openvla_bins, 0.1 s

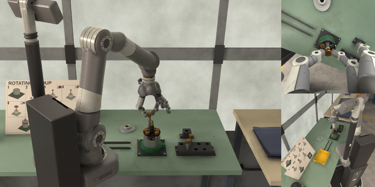R 45 95 1832, 3 89 45, 90 -22 39, 16, tips 0 -21 175, 30 95 176, 0 19 177, -30 94 176. Camera 1088, 1 -90 -44

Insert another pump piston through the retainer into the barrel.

128 134 131 128 128 128 3 128 128 128 128 128 128 128 128 128 128 128 128
